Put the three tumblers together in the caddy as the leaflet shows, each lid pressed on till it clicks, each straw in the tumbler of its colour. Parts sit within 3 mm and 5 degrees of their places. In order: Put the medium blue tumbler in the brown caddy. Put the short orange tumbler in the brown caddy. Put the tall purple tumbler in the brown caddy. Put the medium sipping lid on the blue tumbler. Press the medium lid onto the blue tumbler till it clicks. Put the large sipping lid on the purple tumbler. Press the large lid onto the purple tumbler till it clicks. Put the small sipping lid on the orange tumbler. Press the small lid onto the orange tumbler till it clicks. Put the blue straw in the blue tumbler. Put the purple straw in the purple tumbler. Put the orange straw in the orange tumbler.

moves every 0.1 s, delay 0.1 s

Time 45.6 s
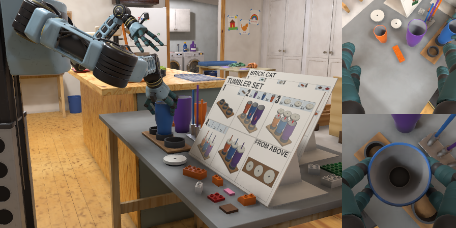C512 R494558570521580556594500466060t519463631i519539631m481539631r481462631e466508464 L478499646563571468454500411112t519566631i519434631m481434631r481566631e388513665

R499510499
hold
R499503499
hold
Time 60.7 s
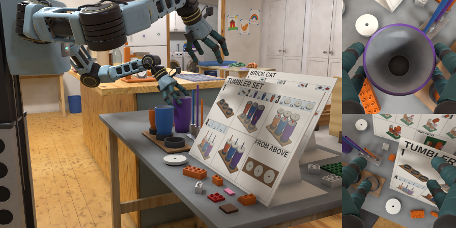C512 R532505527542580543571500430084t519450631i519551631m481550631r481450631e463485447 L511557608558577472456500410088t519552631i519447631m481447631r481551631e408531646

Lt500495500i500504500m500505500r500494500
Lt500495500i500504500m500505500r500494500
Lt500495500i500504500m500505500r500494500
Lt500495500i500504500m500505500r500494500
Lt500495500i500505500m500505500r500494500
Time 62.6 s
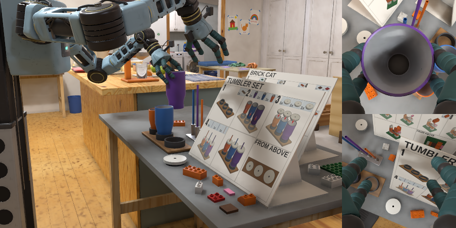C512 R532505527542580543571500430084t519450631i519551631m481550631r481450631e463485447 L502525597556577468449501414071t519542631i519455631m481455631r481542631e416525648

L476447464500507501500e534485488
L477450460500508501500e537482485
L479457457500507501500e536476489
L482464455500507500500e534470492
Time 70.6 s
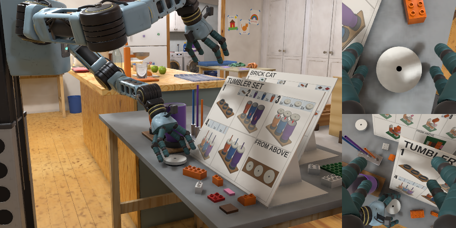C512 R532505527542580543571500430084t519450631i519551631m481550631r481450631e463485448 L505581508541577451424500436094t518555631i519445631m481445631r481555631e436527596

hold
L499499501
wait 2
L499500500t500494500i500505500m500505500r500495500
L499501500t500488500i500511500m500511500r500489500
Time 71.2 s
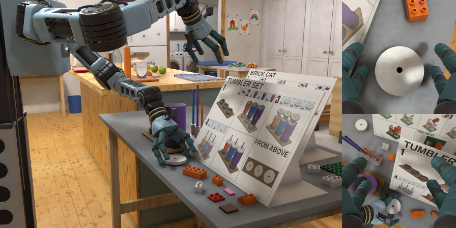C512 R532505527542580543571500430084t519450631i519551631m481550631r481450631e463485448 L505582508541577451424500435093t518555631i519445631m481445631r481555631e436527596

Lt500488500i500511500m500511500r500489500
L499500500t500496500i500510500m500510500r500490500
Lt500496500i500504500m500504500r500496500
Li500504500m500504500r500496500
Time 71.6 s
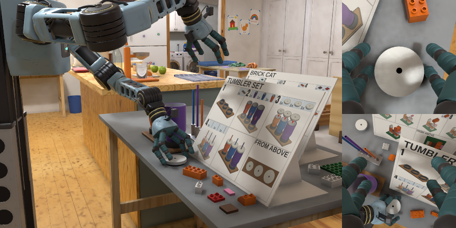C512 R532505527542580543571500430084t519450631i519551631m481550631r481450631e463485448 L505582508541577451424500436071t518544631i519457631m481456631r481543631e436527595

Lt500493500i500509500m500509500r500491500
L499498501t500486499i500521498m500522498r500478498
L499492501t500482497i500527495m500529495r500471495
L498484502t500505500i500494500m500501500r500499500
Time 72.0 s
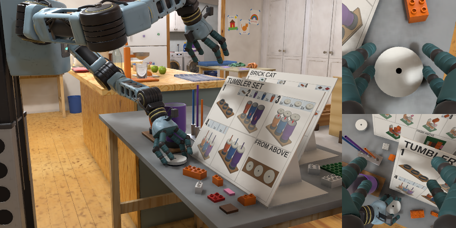C512 R532505527542580543571500430084t519450631i519551631m481550631r481450631e463485448 L505582508541577451424500435046t518532631i519470631m481459632r481541631e436527595

L495471503
L490460506m500501499e502499515
L481452510m500503499r500498499
L473449515r500497499
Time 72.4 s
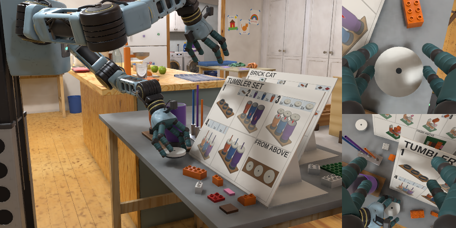C512 R532505527542580543571500430084t519450631i519551631m481550631r481450631e463485448 L504572509542577451424500435062t518540631i519462631m481457631r481542631e437527601

L466449520m500504500
L463451524r500496500
L462454529
L463459533m500504500r500495500e494502532
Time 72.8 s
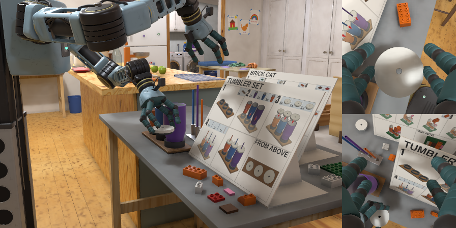C512 R532505527542580543571500430084t519450631i519551631m481550631r481450631e463485447 L493554516542576451424500435064t518540631i519460631m481458631r481543631e436527612

L466467537m500505500e491502533
L471476540e488501535
L480486546r500494501e485499540
L488493551m500506501e481497544
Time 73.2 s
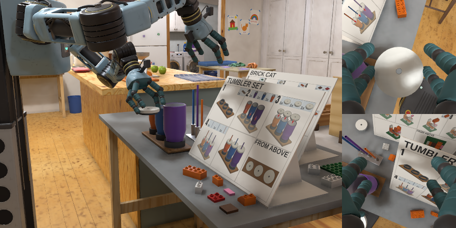C512 R532505527542580543571500430084t519450631i519551631m481550631r481450631e463485447 L482543529542576451424500435064t518540631i519460631m481458631r481542631e432528625

L498498558
L506499561r500494500
L514500562m500507500
L518500558r500493500
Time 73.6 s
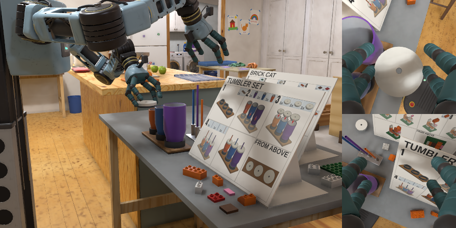C512 R532505527542580543571500430084t519450631i519551631m481550631r481450631e463485447 L481542548542576451424500435064t518540631i519460631m481458632r481542631e424525642

L518500549
L515499537
L510499522m500508499r500492499
hold
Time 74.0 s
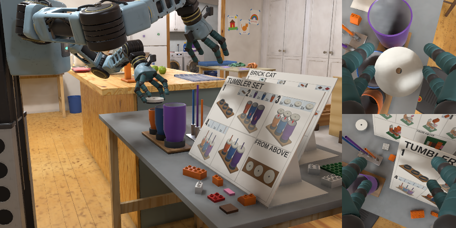C512 R532505527542580543571500430084t519450631i519551631m481550631r481450631e463485447 L487542564541576451423500436064t518540631i519460631m481458631r481542631e419520651

hold
L499500500
Lr500492500
Lm500509500r500491500
hold
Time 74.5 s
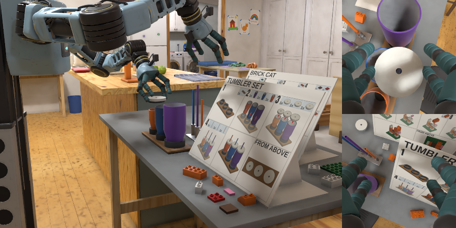C512 R532505527542580543571500430084t519450631i519551631m481550631r481450631e463485447 L488542566541577451424500435064t518540631i519460631m481458631r481542631e419520651

hold
L498500499
Lr500490500
Lm500510500
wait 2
L509502504
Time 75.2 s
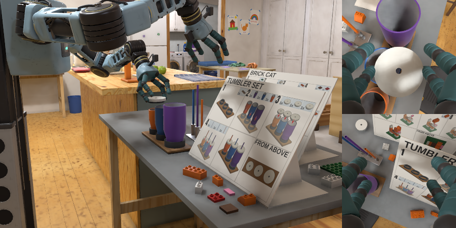C512 R532505527542580543571500430084t519450631i519551631m481550631r481450631e463485447 L488542565541577451424500435064t518540631i519460631m481458631r481542631e419520651

L517505508m500511499
L521510509r500489499
L517513508
L510513505
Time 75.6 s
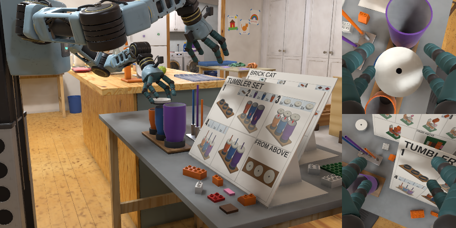C512 R532505527542580543571500430084t519450631i519551631m481550631r481450631e463485447 L494545568541577451423500436064t518540631i519460631m481459631r481542631e421520650

L503510502
L500508501m500511499
L499506500m500512499r500488499
L499504500
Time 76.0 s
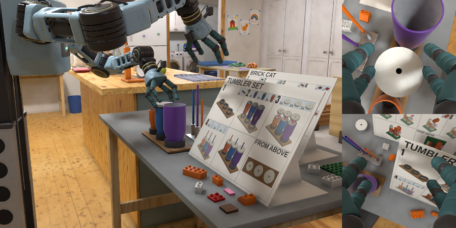C512 R532505527542580543571500430084t519450631i519551631m481550631r481450631e463485447 L496549568541577451424500436064t518540631i519460631m481459631r481542631e420521650

hold
hold
hold
Lt500511500i500489500m500501501r500499501
Lm500499501r500501501
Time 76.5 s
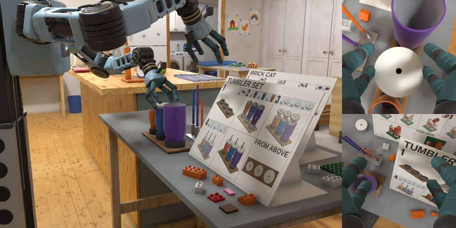C512 R532505527542580543571500430084t519450631i519551631m481550631r481450631e463485447 L495549568541577451424500435069t518543631i519458631m481458631r481542631e420521649

Lt500508500m500498502r500503502
Lm500497501r500503501
Lm500495500r500505500
Lm500494499r500506499
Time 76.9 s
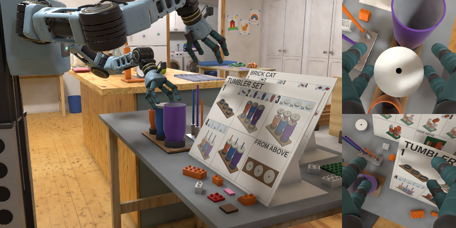C512 R532505527542580543571500430084t519450631i519551631m481550631r481450631e463485447 L496549568541577451424500435085t518551631i519449631m481454632r481545632e420521649

Lm500495499
Lr500504499
L499497501
L499492501
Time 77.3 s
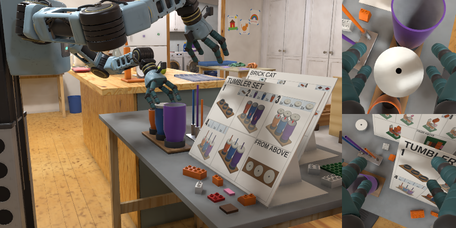C512 R532505527542580543571500430084t519450631i519551631m481550631r481450631e463485447 L495549568541577451424500435085t518551631i519449631m481450631r481551631e420521649

L499486500
L499482500m500499500
L499484500
L499490500
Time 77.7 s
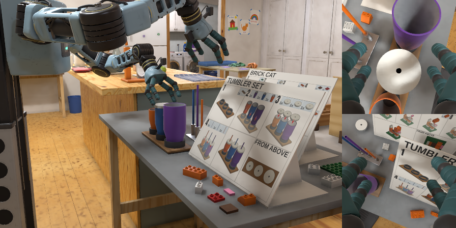C512 R532505527542580543571500430084t519450631i519551631m481550631r481450631e463485447 L496544568542577451424500435085t518551631i519449631m481449631r481551631e421519650

hold
hold
hold
Lt500489500i500511500m500511500r500488500
hold
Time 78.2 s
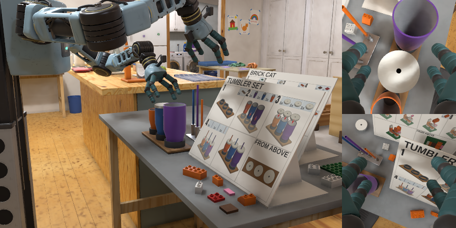C512 R532505527542580543571500430084t519450631i519551631m481550631r481450631e463485447 L495543568541577451424500435081t518548631i519451631m481451632r481549631e422519650

Lt500489500i500511500m500511500r500488500
Lt500489500i500511500m500511500r500488500
Lt500489500i500512500m500511500r500488500
Lt500488500i500512500m500511500r500488500
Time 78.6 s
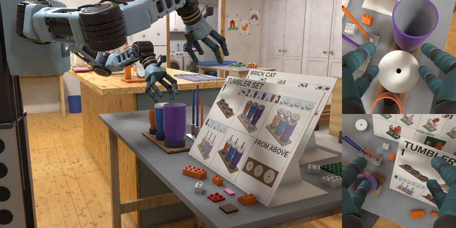C512 R532505527542580543571500430084t519450631i519551631m481550631r481450631e463485447 L495543568541577451424500435052t518533631i519465631m481465632r481534631e422519650

Lt500495500i500511500m500511500r500495500
Lt500494500i500506500m500506500r500494500
Lt500496499i500504499m500504499r500496499
Lt500489497i500513496m500513496r500485496
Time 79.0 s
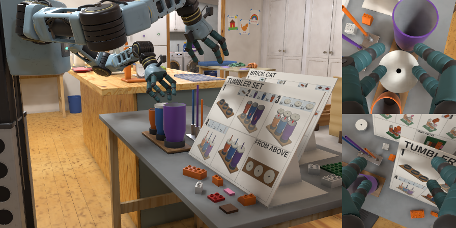C512 R532505527542580543571500430084t519450631i519551631m481550631r481450631e463485447 L495543568541577451424500435034t518525631i519475631m481474632r481526631e422519650

Lt500499500i500501500m500502500r500498500
L499500501
hold
L499502500
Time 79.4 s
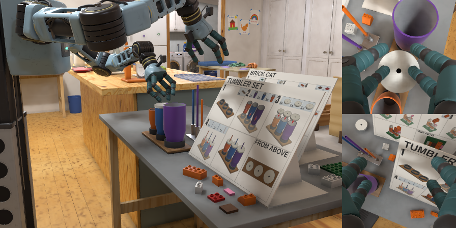C512 R532505527542580543571500430084t519450631i519551631m481550631r481450631e463485447 L496543568541577451424500435030t518523631i519477631m481477631r481523631e422519650

L499503500
L499504500m500499500e499505497
L499504500
L499506500
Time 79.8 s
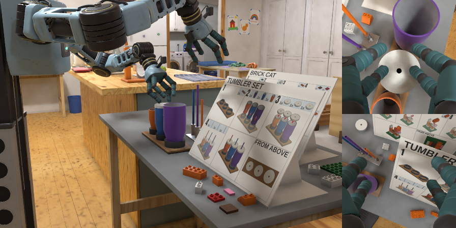C512 R532505527542580543571500430084t519450631i519551631m481550631r481450631e463485447 L496545568541577451424500436031t518524631i519476631m481476631r481524631e421520649

L499507500
L499509500
L499510501
L499512501
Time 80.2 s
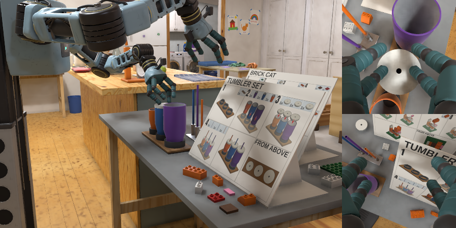C512 R532504527542580543571500430084t519450631i519551631m481550631r481450631e463485447 L495546568542576451424500436031t518524631i519476631m481476631r481523631e420521649

L499512501
hold
L500510501r500501501
L500505501r500502501
L500499501
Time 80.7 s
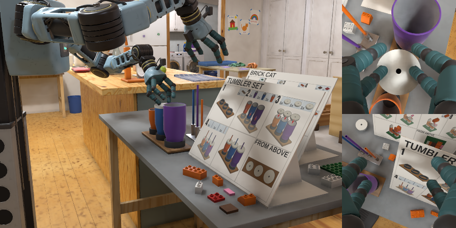C512 R532505527542580543571500430084t519450631i519551631m481550631r481450631e463485448 L495546568542576451424501436031t518524631i519476631m481475631r481523630e421521649

L500492500m500501501
L499489500
L498489500
Lr500499500
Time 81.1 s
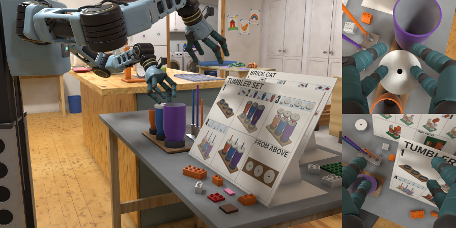C512 R533505528542580543571500430084t519450631i519551631m481550631r481450631e463485448 L496544568541577451424500435031t518524631i519476631m481476632r481525631e422520649

hold
hold
hold
hold
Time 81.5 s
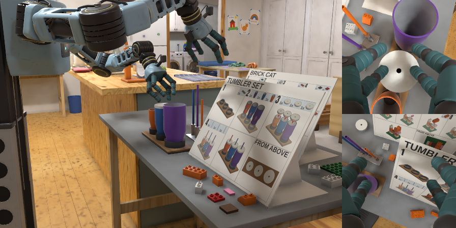C512 R532505527542580543571500430084t519450631i519551631m481550631r481450631e463485448 L496543568541577451424500435031t518524631i519476631m481476632r481524631e422520650

R498489500 L498491502t500506500i500495500m500494500r500505500
R498479500 L496482504500499500500t500517500i500483500m500483500r500517500
R499472500 L497474512500497500500t500528500i500472500m500472500r500528500
R499473501 L498472520500494500500t500529500i500470500m500470500r500530500
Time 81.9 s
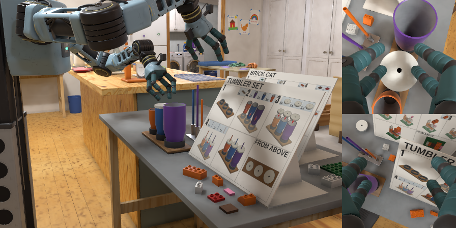C512 R532501527542580543571500430084t519450631i519551631m481550631r481450631e464483448 L495540569542577451424500435052t518535632i519467632m481467632r481533632e422518651

R499481501 L502473531500492500500t500519499i500479499m500479499
L504478537500491500500r500511499
L505484535500492500500
L504490529500494500500
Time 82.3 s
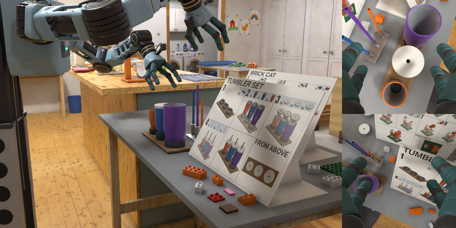C512 R532495527542580543571500430084t519450631i519551631m481550631r481450631e465481449 L496531580546576455430500428100t518559631i519442631m481442632r481558632e419513656

L502495518
hold
L500499502
hold
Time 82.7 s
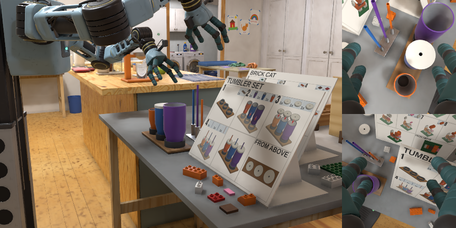C512 R532495528542580543571500430084t519450631i519551631m481550631r481450631e465481449 L497529586548577457433500426101t518559631i519441631m481442631r481559631e417512658

hold
B501501500
B506507496
B516517489
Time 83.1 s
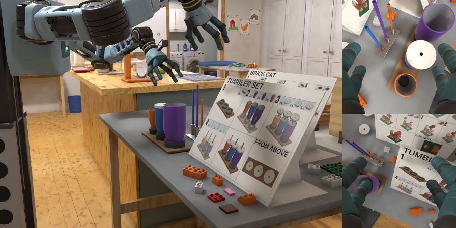C512 R533495527542580543571500430084t519450631i519551631m481550631r481450631e465481450 L498529586548577457433500426101t518559631i519441631m481442631r481559631e418512659

B527528481
B535537477
B538541475
B537539475
